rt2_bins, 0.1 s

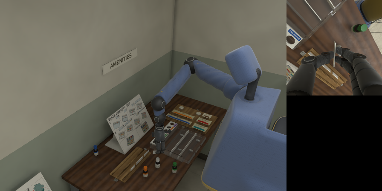R 558 -101 116, -4 6 -100, -73 68 7, 0, tips 0 -10 176, 15 9 178, -15 10 178. Base. Camera -95 1083 1365, 47 -72 -52, -84 -55 0

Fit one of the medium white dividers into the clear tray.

0 118 112 126 128 128 115 255 128 128 128 128 128 128 128 128 128 128 128 128
